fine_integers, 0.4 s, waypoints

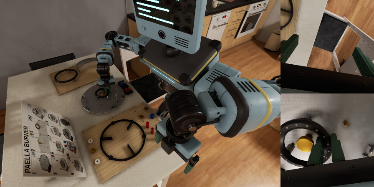R 358 -360 50, 1 -1 -100, -96 30 -1, 15. L 465 336 354, 0 0 -100, 0 100 0, 110. Base. Camera 666 440 815, -44 -57 -70, -79 62 -1
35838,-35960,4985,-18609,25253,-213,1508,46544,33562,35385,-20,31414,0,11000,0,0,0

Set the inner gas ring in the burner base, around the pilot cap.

35833,-35951,4163,-18588,25248,-247,48,46529,33564,35391,-19,31413,-1,11000,-5,2,0
